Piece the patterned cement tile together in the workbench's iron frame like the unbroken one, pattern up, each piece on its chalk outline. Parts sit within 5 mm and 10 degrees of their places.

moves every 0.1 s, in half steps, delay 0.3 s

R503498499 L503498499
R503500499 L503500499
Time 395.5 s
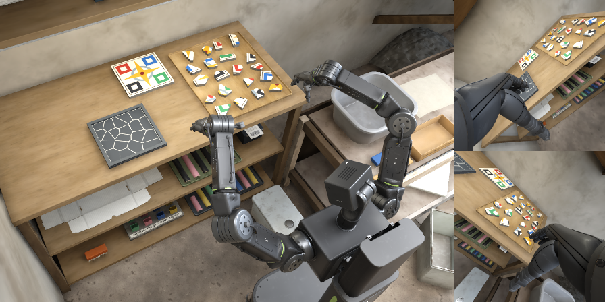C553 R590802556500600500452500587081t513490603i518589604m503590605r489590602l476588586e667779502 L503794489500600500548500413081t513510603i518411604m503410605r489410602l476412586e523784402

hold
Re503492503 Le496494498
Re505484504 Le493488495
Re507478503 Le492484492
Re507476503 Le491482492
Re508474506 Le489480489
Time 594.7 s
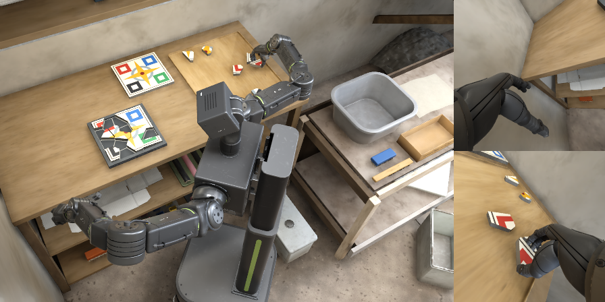C553 R559855653500600500430500572036t512514604i520564605m505560605r492534549l482533544e591803566 L390840433500600501591500458079t513507604i520415606m505415605r492466555l482467550e454758376

R375494431499468502500
R368498426499466502500r499501499l500501499
R365498425499464502500
R366498423499464502500
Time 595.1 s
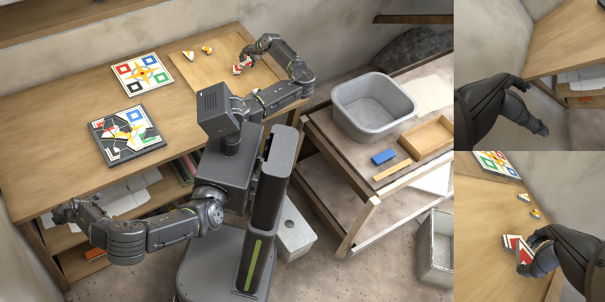C553 R544851645500600500421500562036t512514604i520564605m505560605r492535548l482535544e592800565 L390840433500600501591500458079t513507604i520415606m505415605r492466555l482467550e454758376

R366498423499464502500
R366498421499464502500
R367498419499464502500
R367498419499464502500
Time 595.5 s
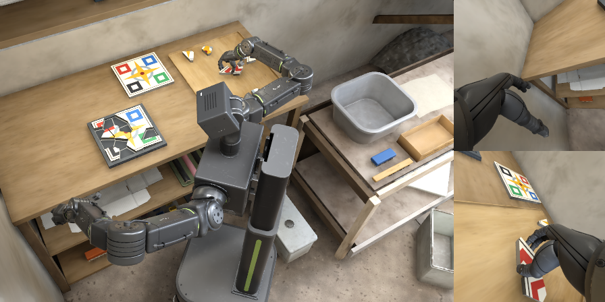C553 R520851632500600500410500543036t512514604i520564605m505560605r491535547l482536543e590798568 L390841433500600501591500458079t513507604i520415606m505415605r492466555l482467550e454758376

R370498418500464500500
R370498418499464502500
R372498417499464502500
R372498417499466502500
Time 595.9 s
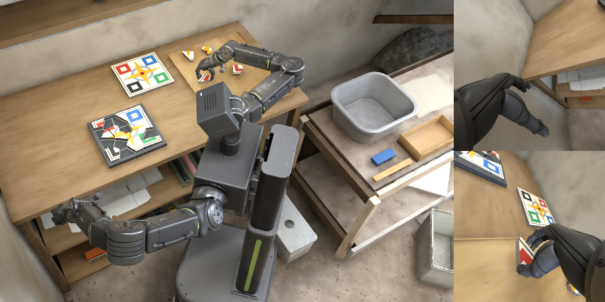C553 R496851617500600500402500522036t512514604i520564605m505560605r491535547l482536543e582796577 L390841433500600501591500458079t513507604i520415606m505415605r492466555l482467550e454758376

R373498415499466502500
R373498415499466502500
R374498413500464500500
R374496413500464500500
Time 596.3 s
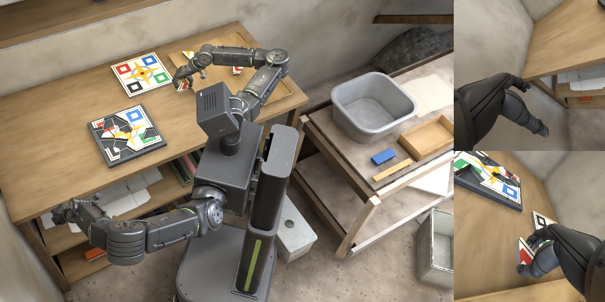C553 R472851603500600500400500500036t512514604i520564605m505560605r491535547l482536543e567797588 L390841433500600501591500458079t513507604i520415606m505415605r492466555l482467550e455758376

R375496411499466502500
R376496410501466503500
R377498410501466503500e357510504
R377498410501464503500
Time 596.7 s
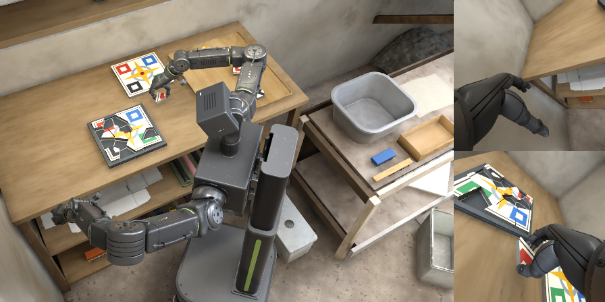C553 R449851587501600500402501478036t512514604i520564605m505560605r491535547l482536543e545800596 L390841433500600501591500458079t513507604i520415606m505415605r492466555l482467550e455757376

R377498410499466502500
R378502409499466502500
R380506409501466503500
R390510416501468503500
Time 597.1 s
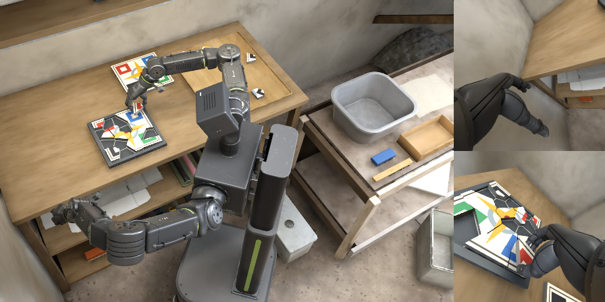C553 R426851571501600500410501457036t512514604i520564605m505560605r491535547l482536543e519802597 L390841433500600501591500458079t513507604i520415606m505415605r492466555l482467550e455757376

R404514424501472503500
R425514442501478503500
R446512457499484502500e433504454
R470506478e464504472
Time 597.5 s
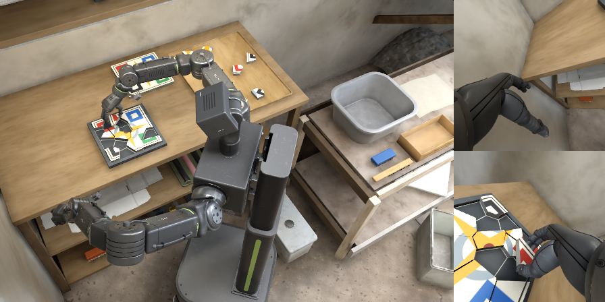C553 R405852555501600500421500439036t512514604i520564605m505560605r491535547l482536543e493805589 L390841433500600501591500458079t513507604i520415606m505415605r492466555l482467550e455757375

Re486500487
hold
hold
hold
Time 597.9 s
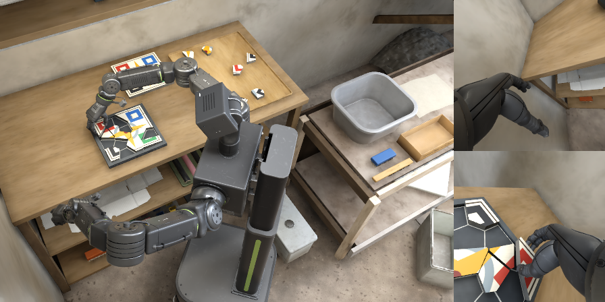C553 R393855545501600500428500430036t512514604i520564605m505560605r491535547l482536543e481807580 L390841433500600501591500458079t513507604i520415606m505415605r492466555l482467550e455758375

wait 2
R504498500
R504498502
R504498502
hold
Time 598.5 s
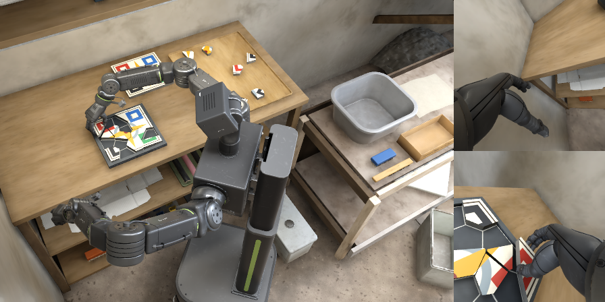C553 R393855545500600500428500430036t512514604i520564605m505560605r491535547l482536543e480807580 L390841433500600501591500458079t513507604i520415606m505415605r492466555l482467550e455757375

hold
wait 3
R502504501503504499500
R502508501503506499500
R502514501
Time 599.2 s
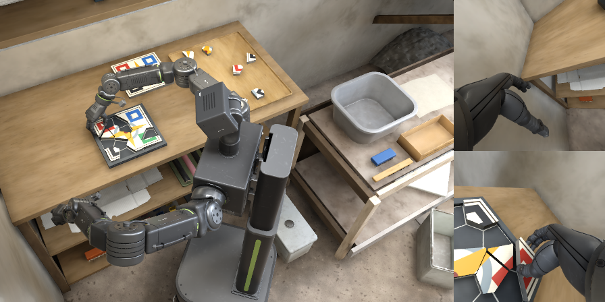C553 R393855546500600500428500430036t512514604i520564605m505560605r491535547l482536543e481807580 L390841433500600501591500458079t513507604i520415606m505415605r492466555l482467550e455757375

R502516501
R504518502
R504518502i498491498m500493498r500501500
R502514501
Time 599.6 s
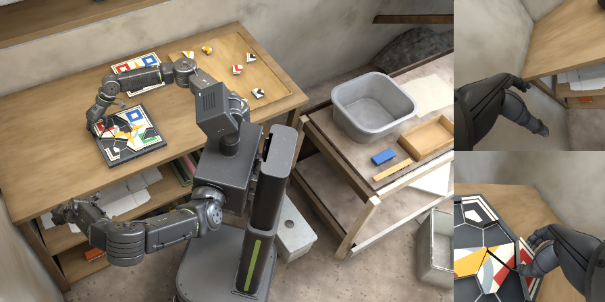C553 R393857546501600501427501432036t512514604i520564605m505560605r491535547l482536543e481807580 L390841433500600501591500458079t513507604i520415606m505415605r492466555l482467550e455757375

R503508499
hold
R503500499
hold
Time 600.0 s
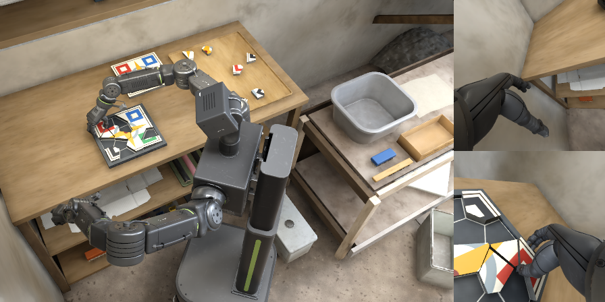C553 R393860546501600501427501432035t512514604i519564605m505560605r491536547l482536543e481809580 L390841433500600501591500458079t513507604i520415606m505415605r492466555l482467550e455757375

hold
Rt501508499i500496499m500497499
Rt500501500i500500501m500499500
Rt500499500i500501500m500501500
Rt500499500i500502500m500502500
Rt500498500i500502500m500503500
Rt500498500i500503500m500503500
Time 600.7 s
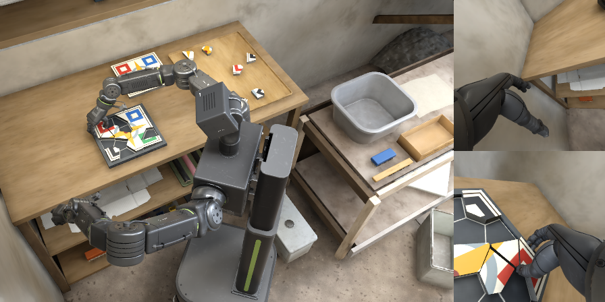C553 R393860546501600501427501432037t513513604i520564605m505561605r491536547l482536543e481809580 L390841433500600501591500458079t513507604i520415606m505415605r492466555l482467550e455757375

Rt500493500i500508500m500513500r500498502l500498502
Rt500492500i500512500m500514500r500498503l500499502
Ri500508500m500513500r500498505l501498505
Ri500503500m500508500l500499503
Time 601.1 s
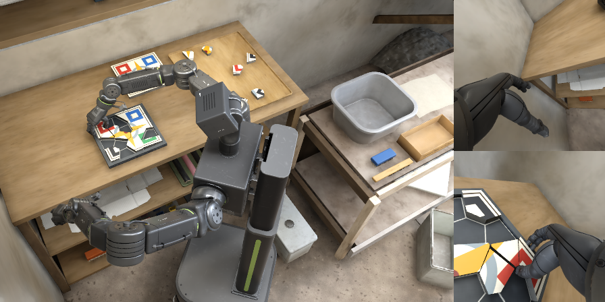C553 R393860546501600501427501432041t512511605i519566605m505563605r491536547l482536543e481809580 L390841433500600501591500458079t513507604i520415606m505415605r492466555l482467550e455757375

Rm500501500
Rr500500502l500500501
Rm500498500l501500501
Rm500498500r500500502l501500501
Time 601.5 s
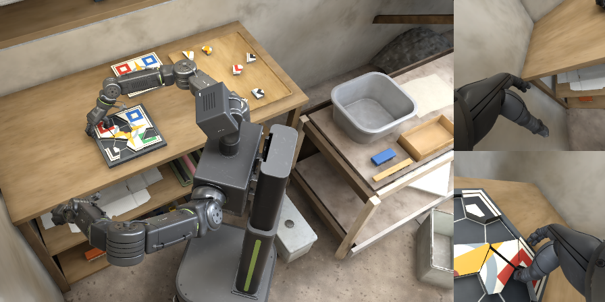C553 R393860546501600501427501432061t512503605i520576606m505578605r491534552l482533547e481809580 L390841433500600501591500458079t513507604i520415606m505415605r492466555l482467550e455757375

Rm500499500r500500502l500500501
R502496501l500500501
R502490501l500500501
R503482499
R504474500l500500501
R506468502500502500500
R512468514500510500500
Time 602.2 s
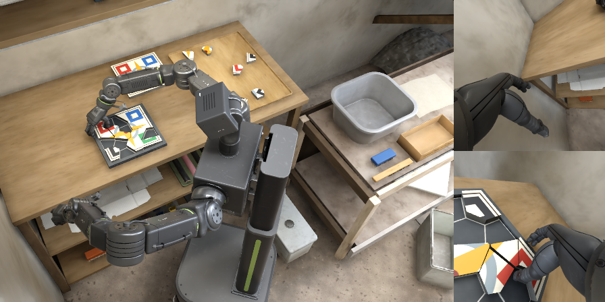C553 R393860546501600501427501432061t512503605i520576606m505576605r491534555l482533549e481809580 L390841433500600501591500458079t513507604i520415606m505415605r492466555l482467550e455757375

R522470529500520500500
R537476551499536502500
R552480572499550502500
R566486594500564500500e587474550
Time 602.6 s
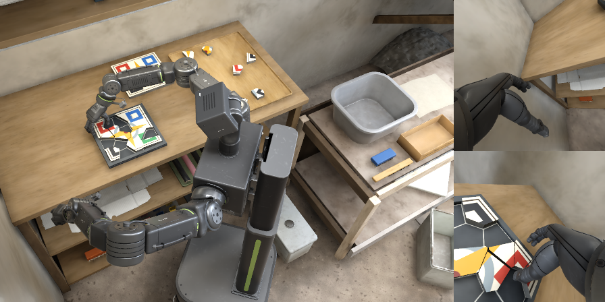C553 R394855547501600501425501434061t512503605i520576606m505576605r491534555l482533550e482807581 L390841433500600501591500458079t513507604i520415606m505415605r492466555l482467550e455757375

R578492607498576499500
R584496614498582499500
R585498617500584500500
R584500619500584500500
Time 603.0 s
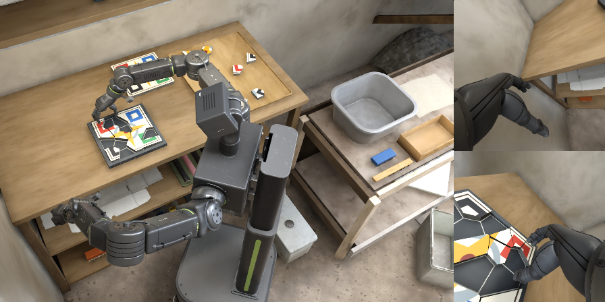C553 R402851559500600501410500457061t512503605i520576606m505576605r491534555l482533550e494803589 L390841433500600501591500458079t513507604i520415606m505415605r492466555l482467550e455757375

R584500619500586500500
R586498620501586498500
R586498620501586498500
R585498621501586498500
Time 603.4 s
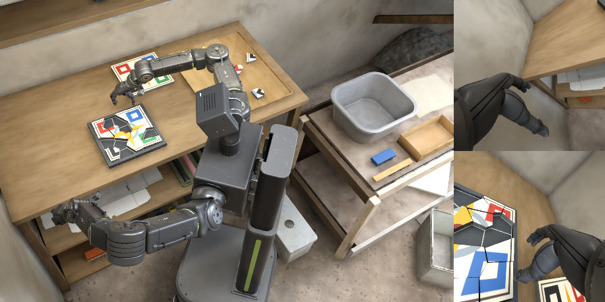C553 R417851580500600500400500508061t512503605i520576606m505576605r491534555l482533550e513801596 L390841433500600501591500458079t513507604i520415606m505415605r492466555l482467550e455758375

R585500621501586498500
R584498619501586498500
R584498619503586499500
R584498619503586499500
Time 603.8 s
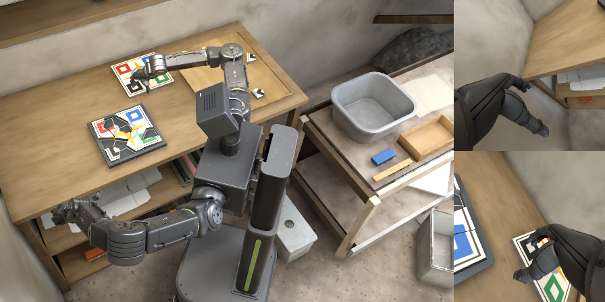C553 R432851602500600499418500558061t512503605i520576606m505576605r491534555l482533550e526801598 L390841433500600501591500458079t513507604i520415606m505415605r492466555l482467550e455758375

R586500620501586498500
R583500616501582498500e495496502
R578500607501576498500e485488500 Le496498505
R572500601501574498500e473474502 Le497500503
